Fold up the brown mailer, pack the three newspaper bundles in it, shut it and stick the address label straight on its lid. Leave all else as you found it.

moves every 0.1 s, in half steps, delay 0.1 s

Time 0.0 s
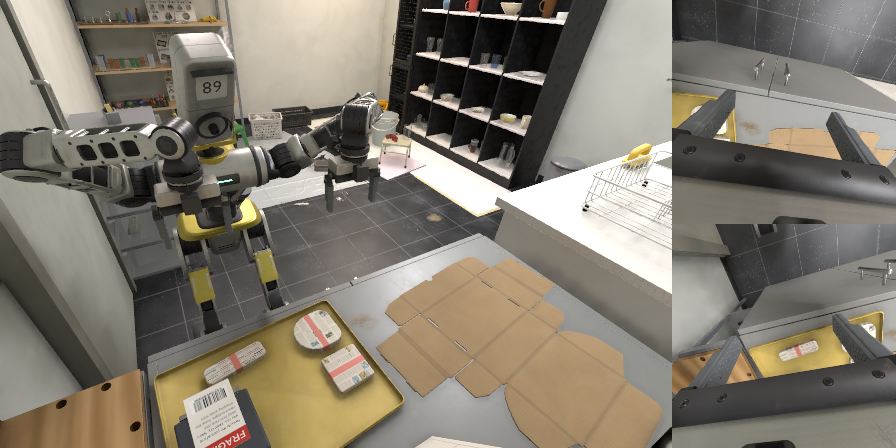C534 R429605392500600500589500545110e358563397 L510608435500600500589500545110e521568504

hold
B500500502
B500500507
B500500515
B500500522
B500500529
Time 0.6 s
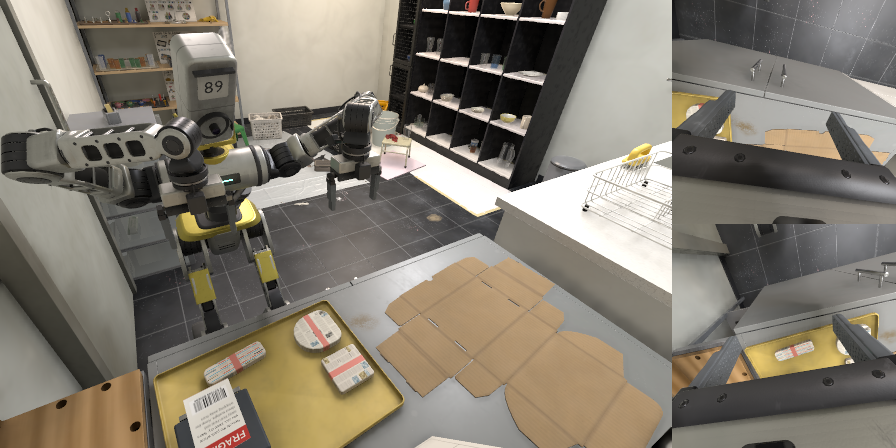C534 R432605393500600500588500548110e360563396 L512608438500600500588500548110e521568507

L500500502 B500500536
B500500542
R502500501 B500500548
B500500554
B500500560
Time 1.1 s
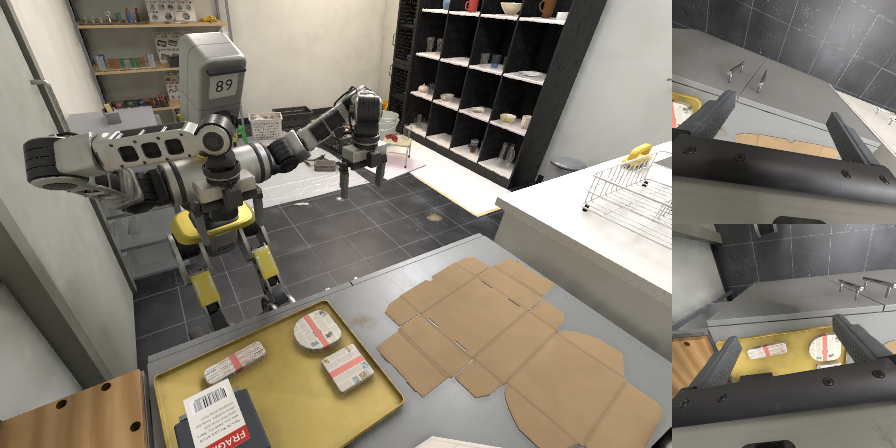C534 R445605398500600500580500559110e375563390 L518608453500600500580500560110e517569524

B500500565
L500500502 B500500569
B500500572
B500500575
B500500578
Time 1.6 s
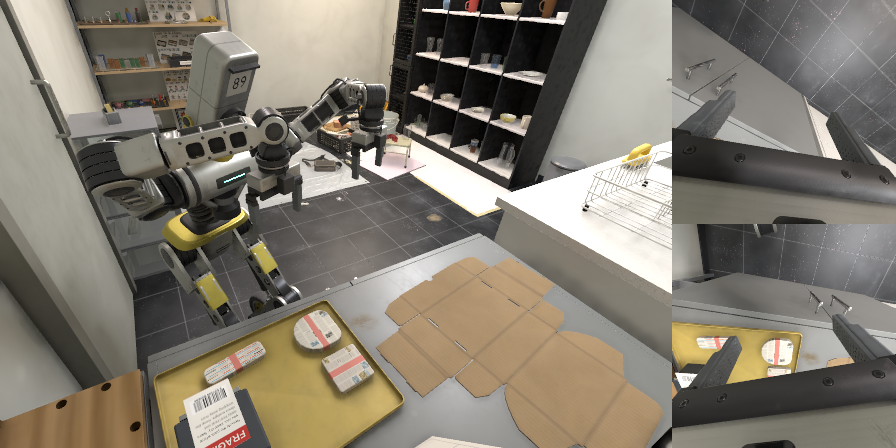C534 R470605413500600500560500580110e401563386 L524608487500600500560500580110e505569552

B500500580
B500500581
B500500582
B500500582
B500500582
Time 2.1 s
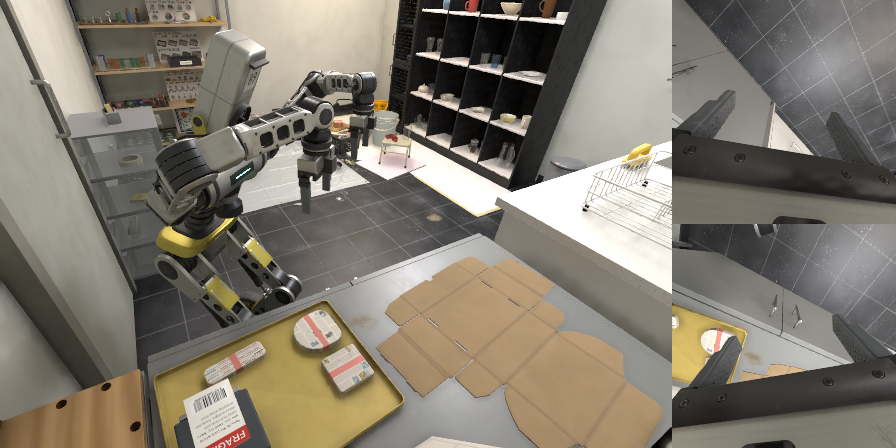C534 R490605437500600500533500594110e433563390 L519608524500600500533500594110e481569579

B500500580
B500500578
B500500575
B500500572
B500500569
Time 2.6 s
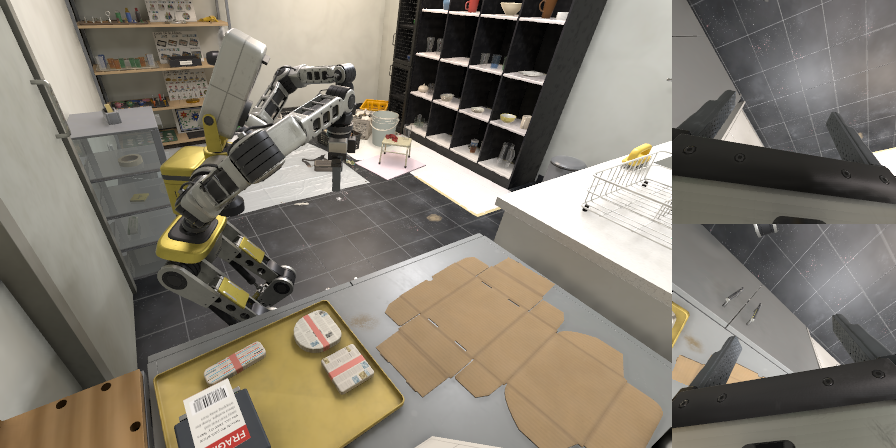C534 R502605466500600500503500600110e462563404 L503608557500600500503500600110e451569599

B500500564
B500500559
B500500554
B500500548
L502500500 B500500542
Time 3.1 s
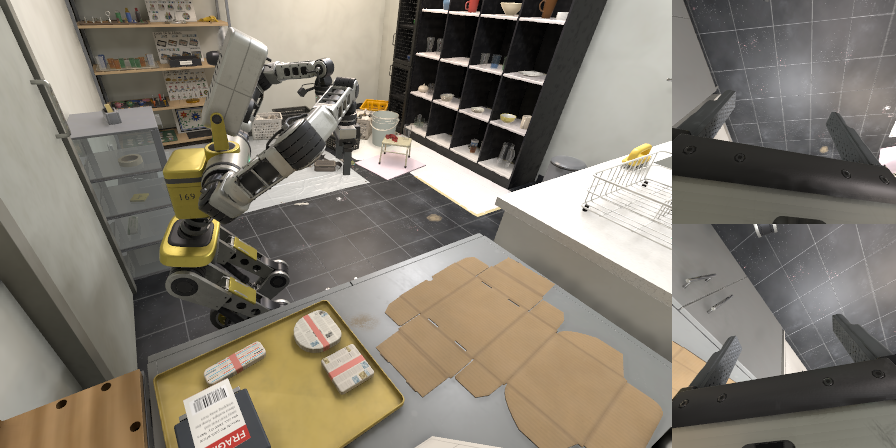C534 R505605489500600500480500598110e481563420 L485608578500600500480500598110e423569607

B500500536
B500500529
B500500521
R500500498 B500500514
R501500498 L501500498 B500500507
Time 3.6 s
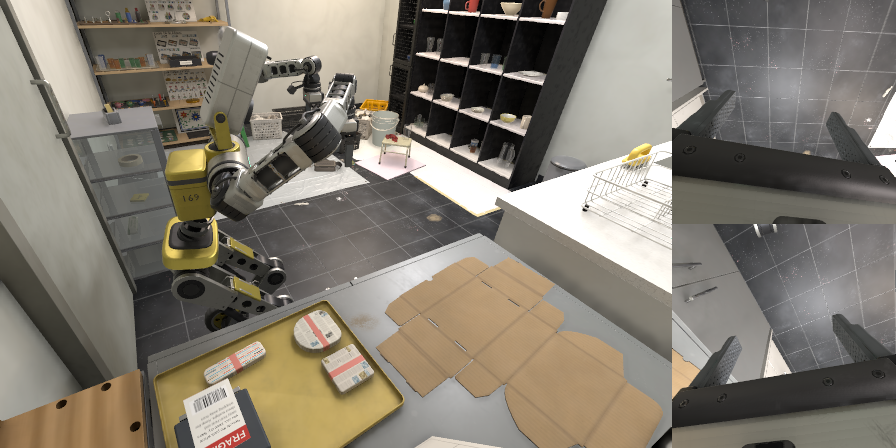C534 R504605500500600500469500595110e489563430 L475608587500600500469500595110e408569608

B503500502
B511500500
B523500500
B535500500
B544500500
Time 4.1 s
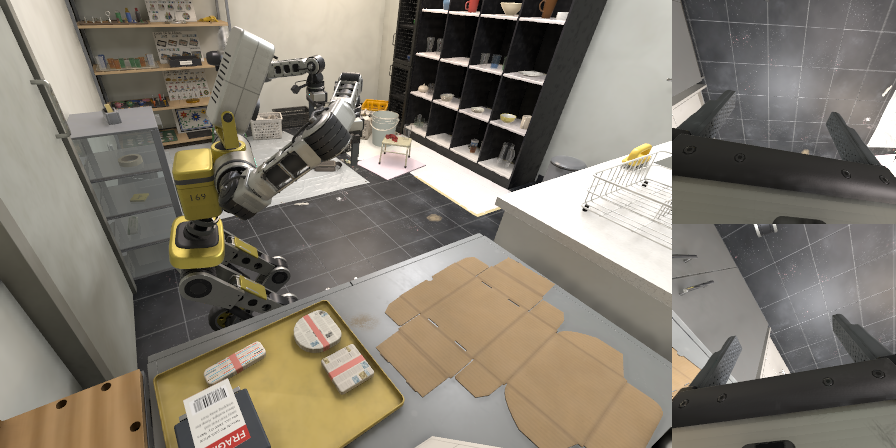C534 R511605503500600500468500595110e495563433 L481608589500600500468500595110e412569610

B552500500
R500500500 B558500500
B562500500
B564500500
B564500500
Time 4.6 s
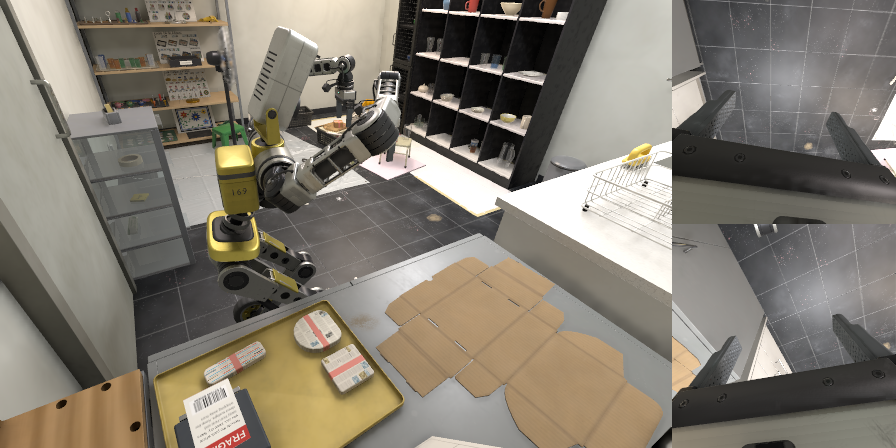C534 R540605513500600500468500595110e522563442 L510608599500600500468500595110e440569619

B562500500
B558500500
B552500500
B544500500
B535500500
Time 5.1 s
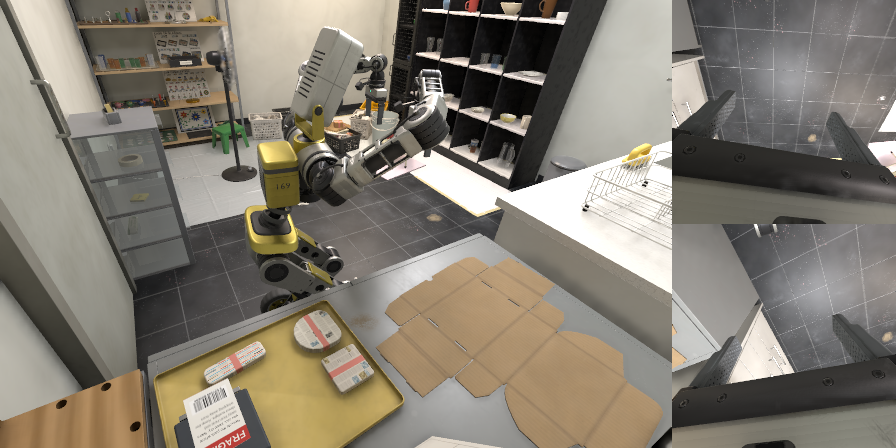C534 R571605523500600500468500595110e554563452 L541609609500600500468500595110e471569629

B525500500
B513500500
B504500499
B499500494
B499500487
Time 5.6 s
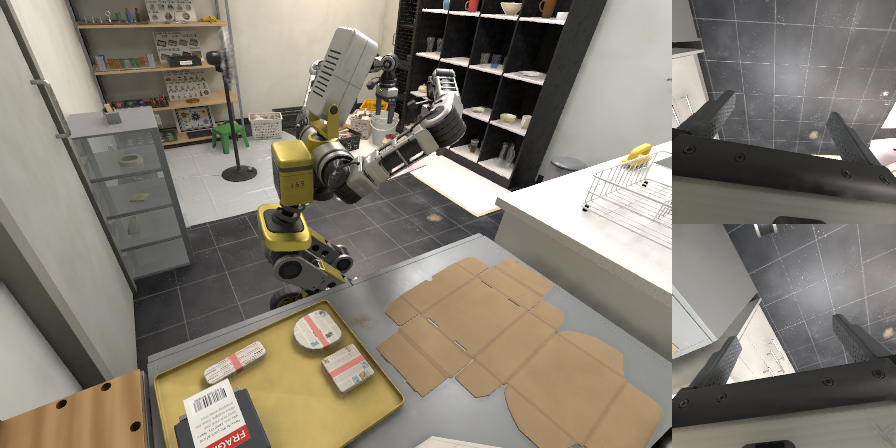C534 R579605526500600500469500595110e565563456 L550608612500600500469500595110e483569633

B500500479
L502500500 B501500472
B501500465
R500500498 B500500458
B500500452
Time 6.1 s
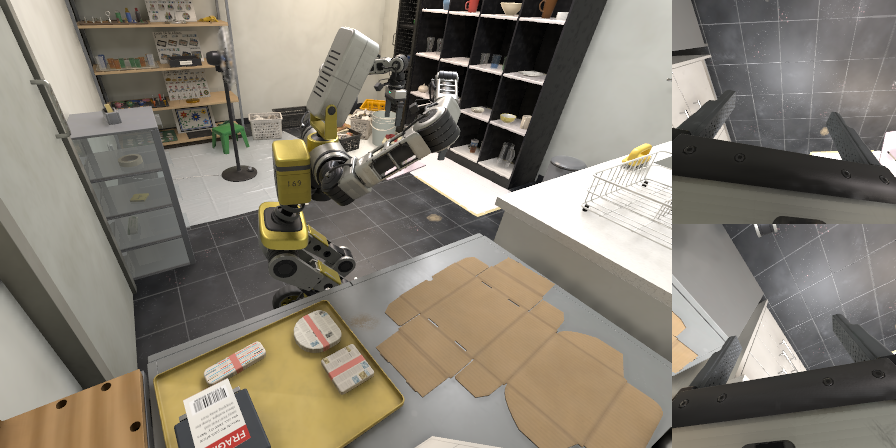C534 R580605515500600500479500598110e559563449 L559608604500600500478500598110e493568632

R500500498 B500500447
B500500441
L501500498 B500500436
B500500431
B500500428
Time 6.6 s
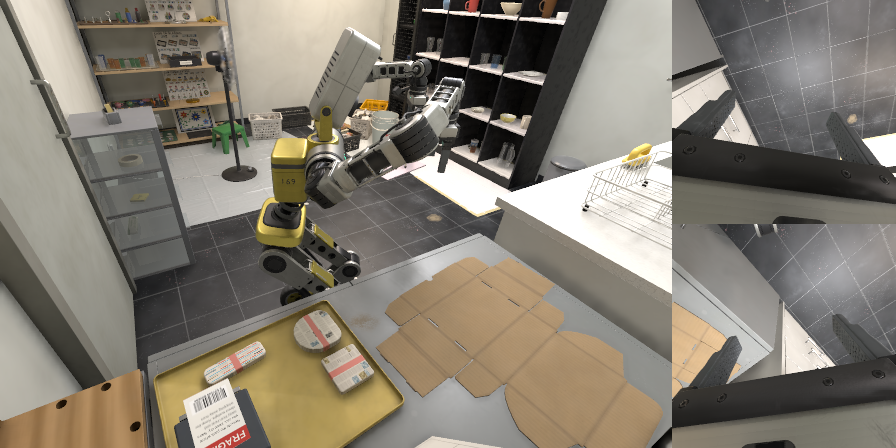C534 R577605492500600500501500600110e543563433 L577608583500600500501500600110e518568626

B500500425
B500500422
B500500419
R500500498 B500500418
B500500418
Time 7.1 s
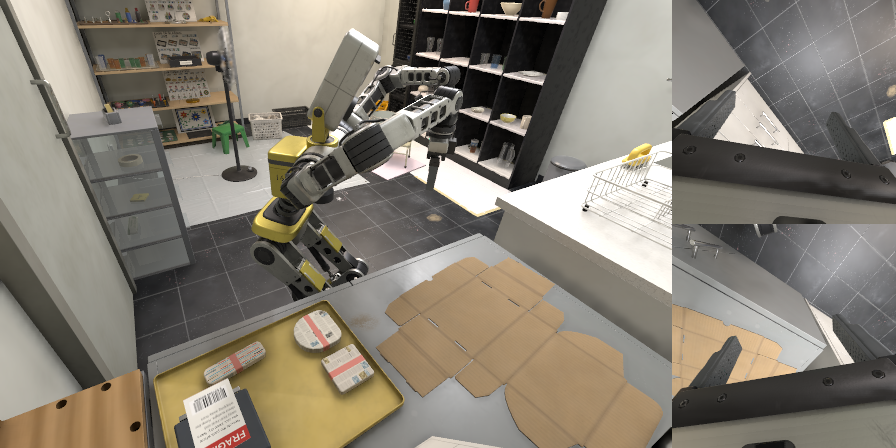C534 R566605464500600500531500595110e516563418 L593608551500600500530500595110e548568610

B500500419
B500500419
B500500420
B500500422
B500500426
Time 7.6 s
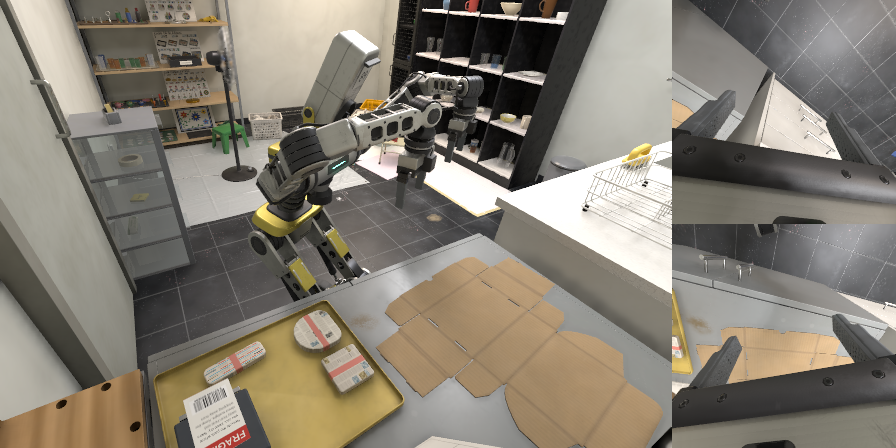C534 R546605440500600500558500581110e484563411 L599608514500600500558500581110e575568584

B500500429
B500500432
B500500437
B500500442
R502500501 L500500502 B500500448
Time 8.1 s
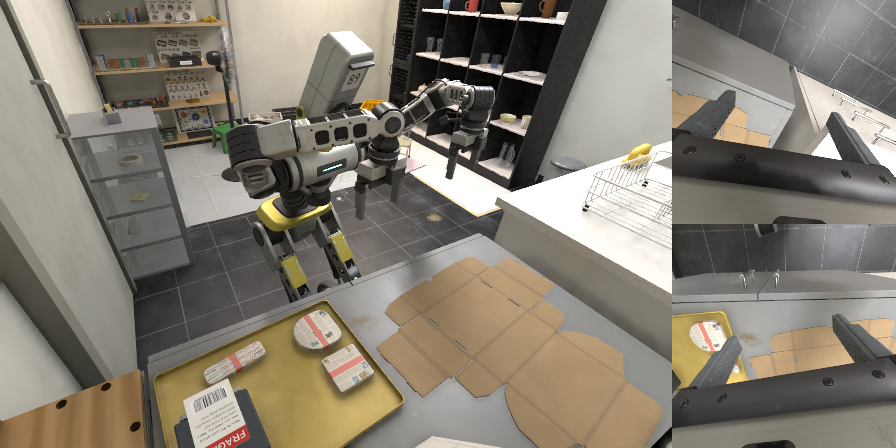C534 R526605426500600500576500565110e456563413 L595608486500600501576500565110e589568556

B500500454
B500500460
B500500467
B500500474
B500500481
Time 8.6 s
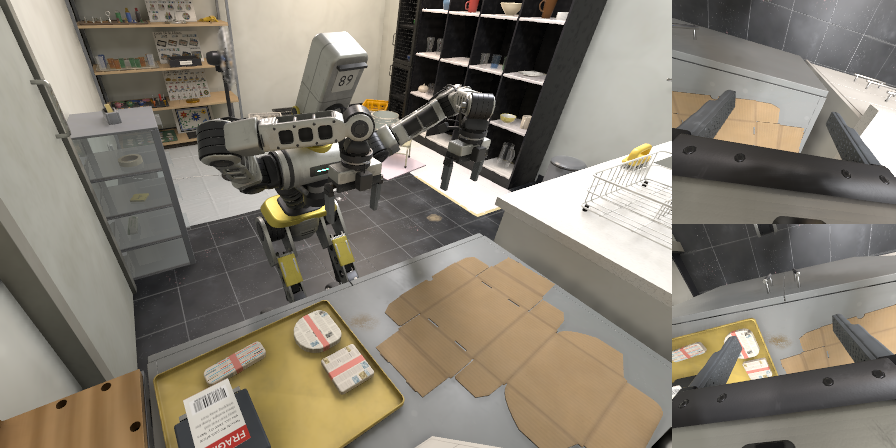C534 R509605419500600500587500550110e439563419 L588608465500600500586500550110e595568537

L500500502 B500500488
hold
R502500501
hold
R500500500
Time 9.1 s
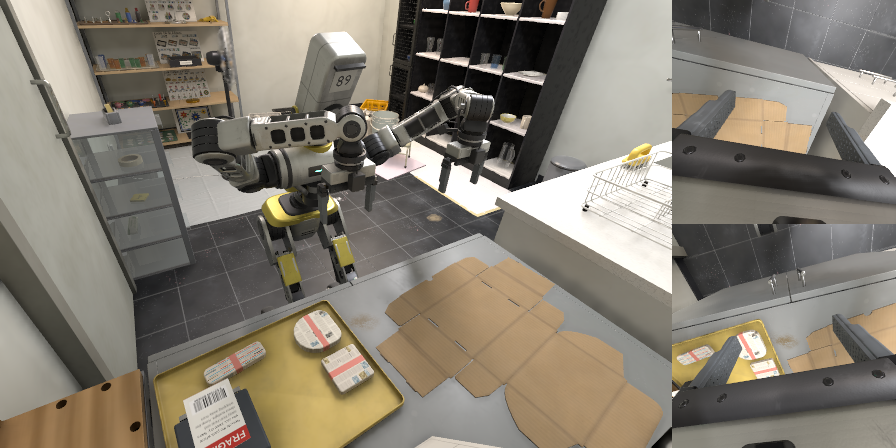C534 R507605418500600500588500548110e435563420 L586608463500600500588500548110e596569532

hold
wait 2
R500496500 L500496500
R500486500e500486500 L500486500e500486500
R500474500e500472500 L500474500e500472500
R500462500e500462500 L500462500e500462500
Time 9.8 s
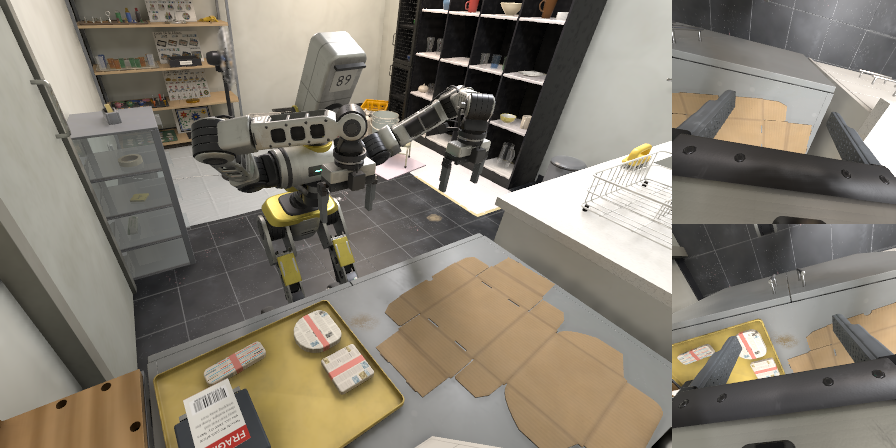C534 R507604418500600500588500548110e436562420 L586607462500600500588500548110e595567532

R500452500e502458501 L500452500e498458499
R500450500e502458501 L500450500e498458499
R500458500e500460500 L498458500e500460500
R500462500e500460500 L500462500e500460500
R500462500e500460500 L500462500e500460500
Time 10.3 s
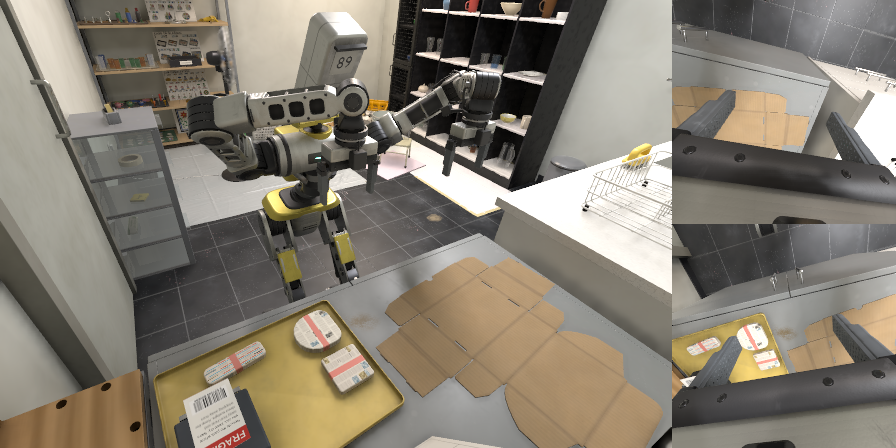C534 R507592418500600500588500548110e436550421 L586595463500600500588500548110e595556532

R500462500e500460500 L500462500e500460500
R500460500e500460500 L500460500e500460500
R500458500e500460500 L500460500e500460500
R500460500e500460500 L500462500e500462500
R500462500e500462500 L500462500e500462500
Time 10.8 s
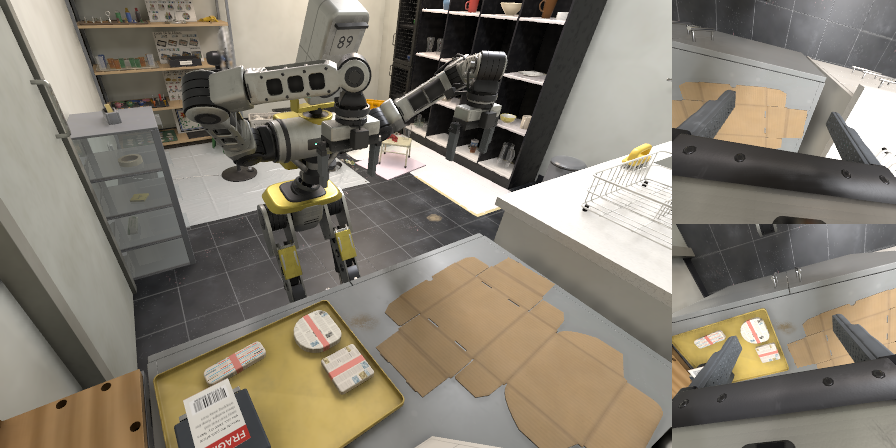C534 R507581418500600500588500548110e436539421 L586584462500600500588500548110e595545532

R500466500e500464498 L500466500e502464500
R500474500e499464496 L500474500e502464501
Re500478498 L500488500
hold
R500500500
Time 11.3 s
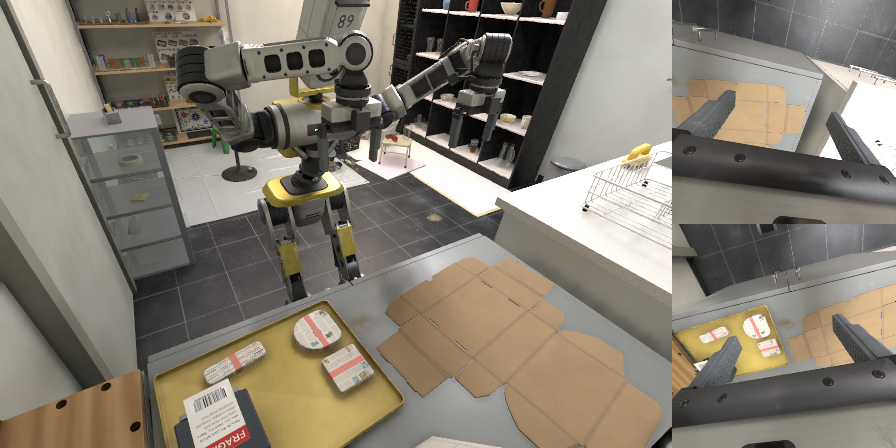C534 R507573418500600500588500548110e435530420 L586576463500600500588500548110e595536532

hold
hold
hold
L500500498
L497502495499500502500
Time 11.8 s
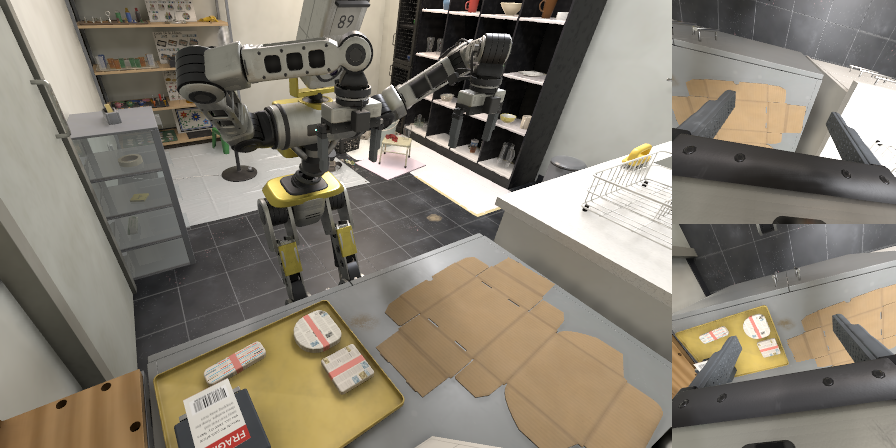C534 R507573418500600500588500548110e435530420 L586576462500600500588500548110e595536532

L493506487495498505500
L489512480494498508500
L486516475492498510500
L479518466489496513500
L475520459485494516500
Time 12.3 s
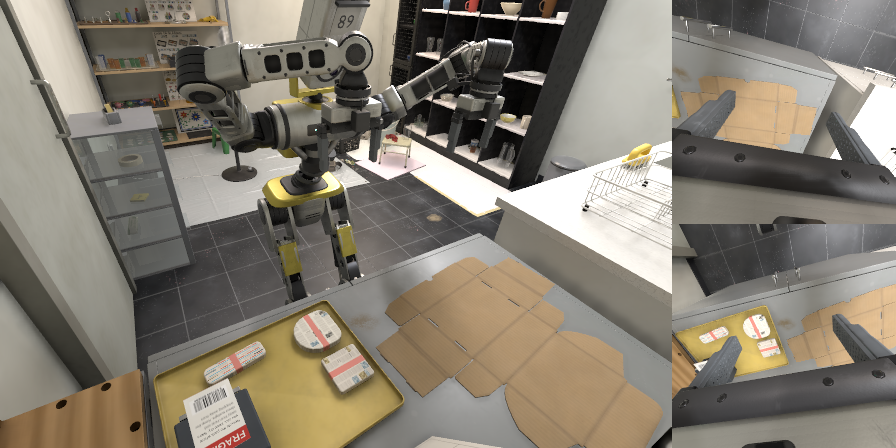C534 R507573418500600500588500548110e435530420 L583579457493600495587509549110e596537531

L472524453484494520500
L467524450483492525500
L464522445482488527500e517532486
L461520440478486530500e519536485
L460520436479482534500e517536486
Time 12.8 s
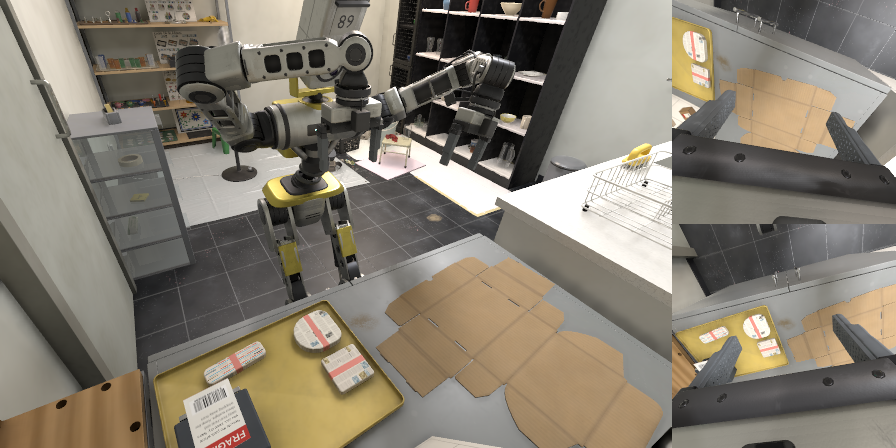C534 R507573418500600500588500548110e435530420 L574585443473594478578535553110e599543527

L459516434478480538500e515538486
L463512431477476543500e516542488
L468508429478472545500e516544488
L475502430481468548500e516550488
L483500430482464552500
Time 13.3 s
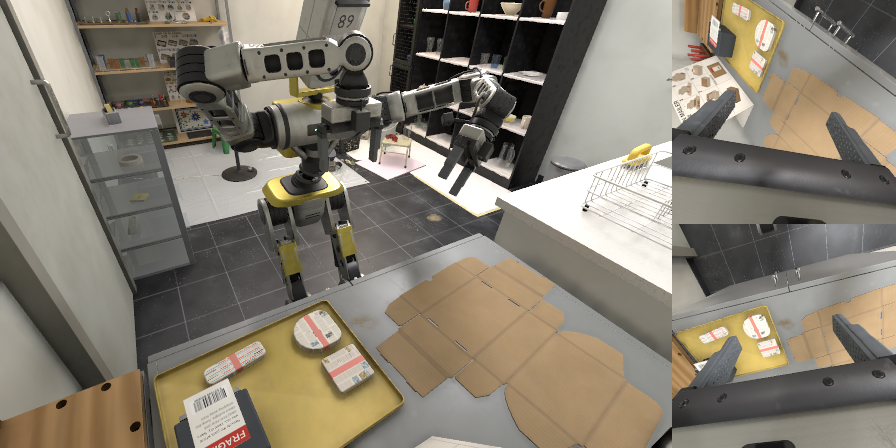C534 R507573418500600500588500548110e435530420 L565589426451574455549567556110e604554522

L497498431482460554500
L512496433482458554500e512556497
L528498436483454556500e510560500
L547502441486448559500e508556506
L566508451488444561500e507556511
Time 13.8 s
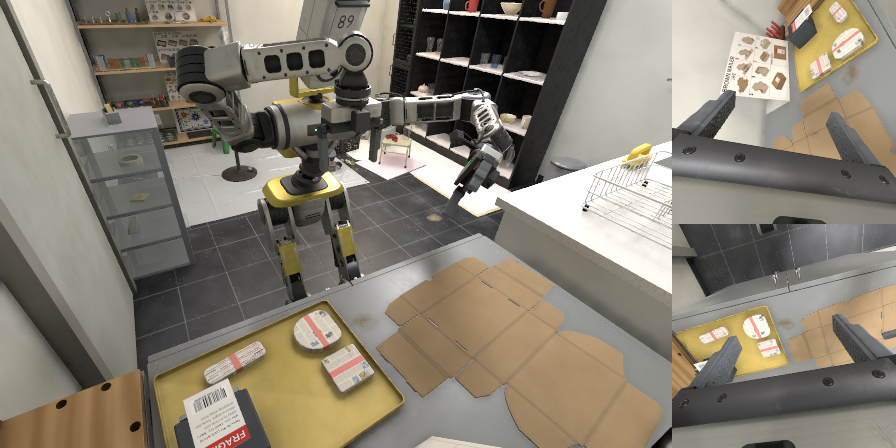C534 R507573418500600500588500548110e435530420 L567589406448533421481585549110e607568520

Re500496500 L583518461490442560500e505560511
L598530472490440558500
L610534486490436560500
L611520498490436570500
L602492506484440586500
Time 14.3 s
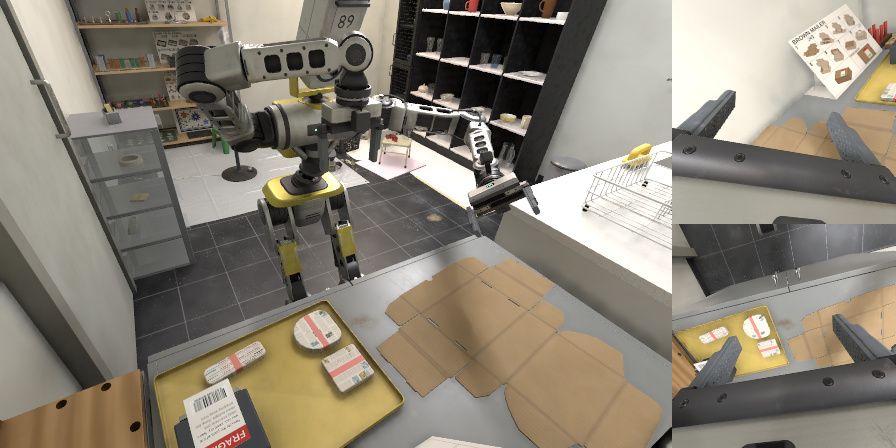C534 R507573418500600500588500548110e435530420 L593595398490505401419557511110e608584523

L590466513476442605500e497526503
L578452518469448617500e497516495
L563454522464454622500e497512488
L551470525463460620500e497514486
L542488527464464614500
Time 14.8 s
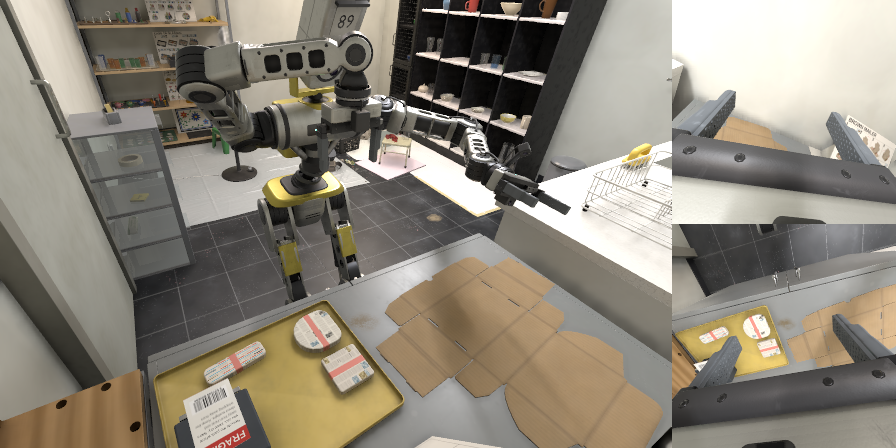C534 R507573418500600500588500548110e435530420 L615586403541498409418454465110e607591524

L531502527467466609500
L521512526467468603500
L514520525470468598500e497506488
L509528527473468593500
L507534527476466586500
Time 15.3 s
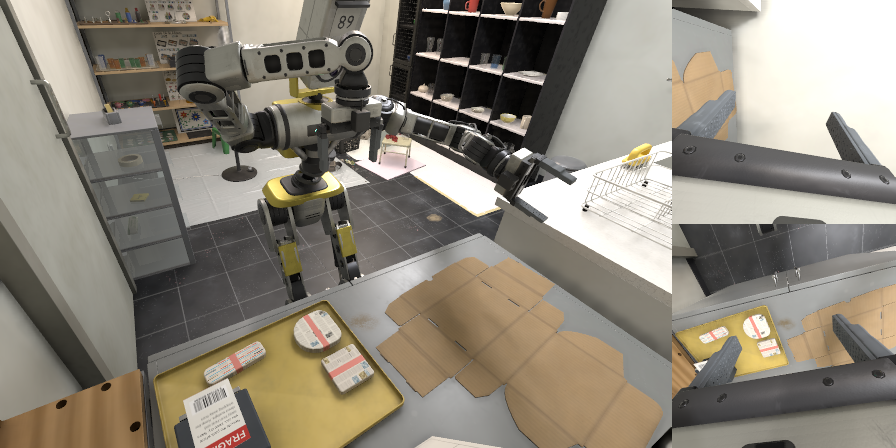C534 R507573418500600500588500548110e435530421 L621588410559524423508403477110e606595521

L505542530479464583500
L504546532482462578500
L505550536487460571500
L503552536491460566500e497510503
L501550537492460562500
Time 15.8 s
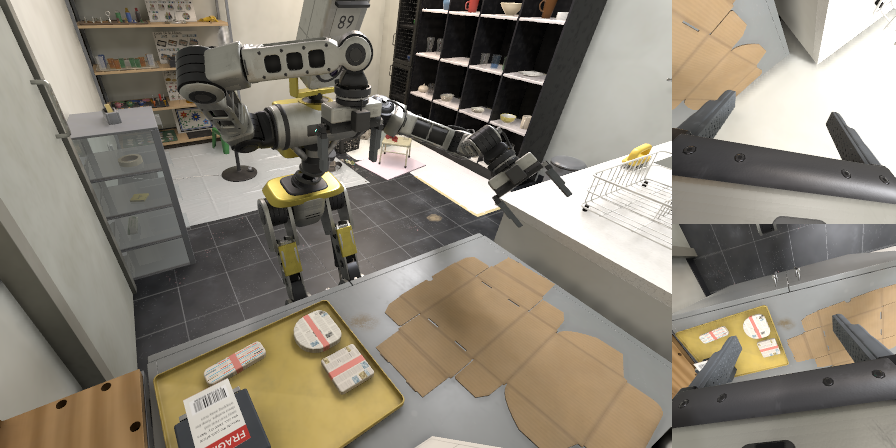C534 R507573418500600500588500548110e435530421 L623601419555555437576435509110e604599519

L501548537495462555500
L498544535498464550500
L498538533498466544500
L495534530499468539500
L495530528500472533500
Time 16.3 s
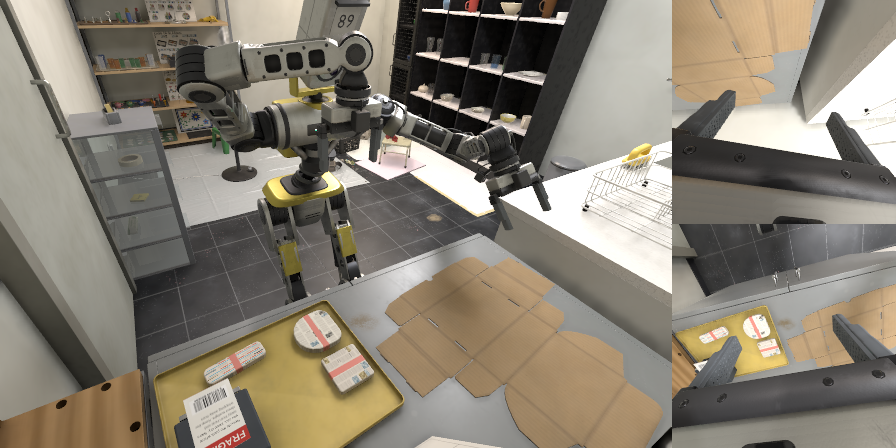C534 R507573418500600500588500548110e435530420 L622613429542576451588478541110e603602521

L494526524501476529500
L495520520502480524500
L496514515502484518500
L495510512503488514500
L496506507500492510500
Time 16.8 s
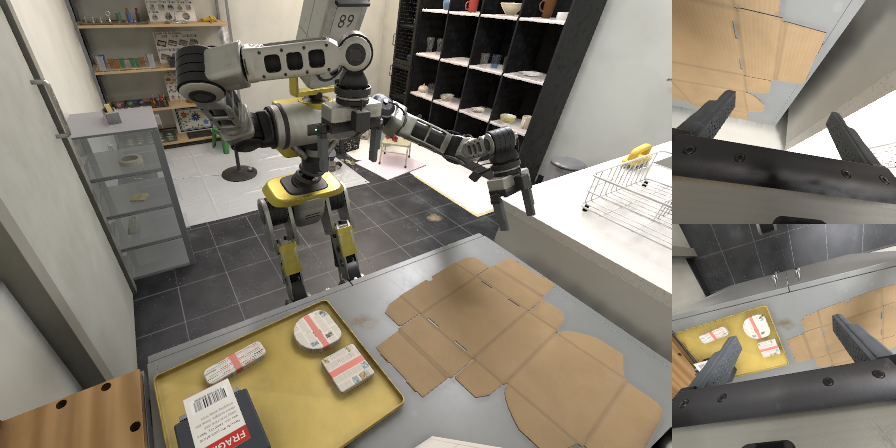C534 R507573418500600500588500548110e435530420 L620619435532586459581498558110e603605522

L499504504
hold
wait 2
R502502500
R505504503501502498500
R510508508507506496500
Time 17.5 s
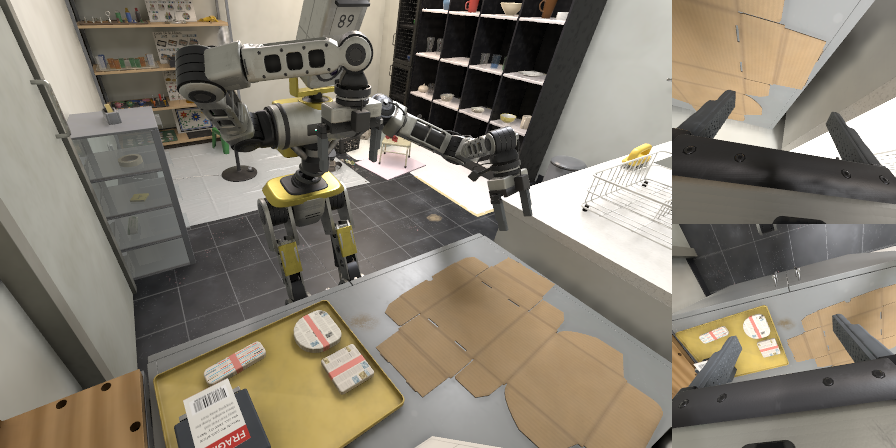C534 R507573418500600500588500548110e436530420 L620620436530586460580500560110e603605522

R515512513511510495500
R523518517513514493500e507518486
R528522524516518490500e508524484
R533522527522522488500e508526484
R539522532528526489500e510528481
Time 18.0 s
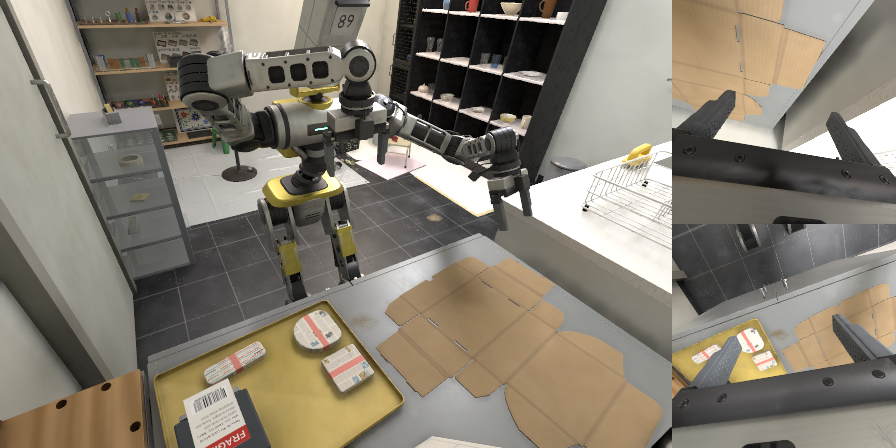C534 R512577422507599510592490537110e437534418 L620620436530586460580500560110e603605522

R542524539533530490500e511532479
R545524542537534491500e511536477
R548520546543538492500e511542477
R551514549548542494500e508548475
R554510551555546499500e513552476
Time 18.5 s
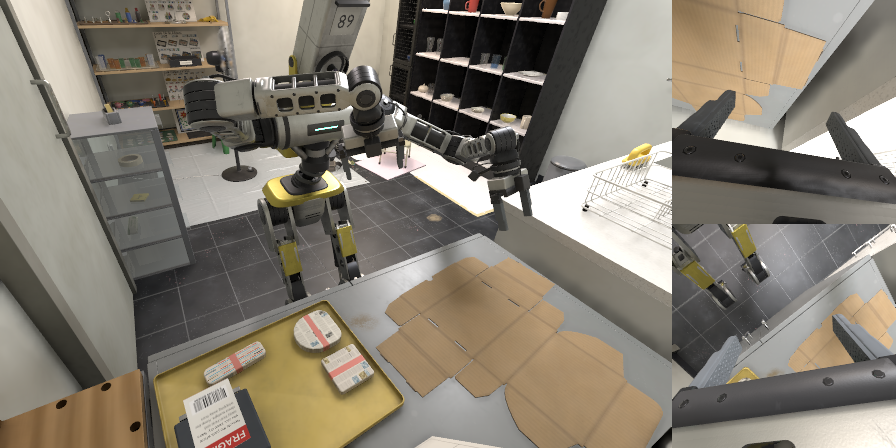C534 R524583433522590537597475502110e440543412 L620620436530586460580500560110e603605522

R553504549561550504500e509556477
R554498544568552508500e507564478
R555490540573554513500e505566480
R555484532580554517500e504570483
R554480520586554522500e501574485
